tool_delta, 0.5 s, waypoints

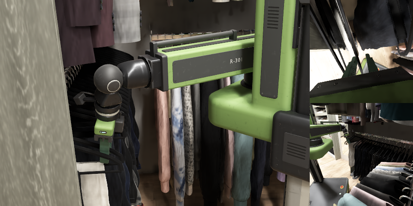R -165 511 975, -15 95 26, 9 -25 96, 30. Camera 1331, -2 35 94, 100 5 0

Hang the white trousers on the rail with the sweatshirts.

R590504484499541500500
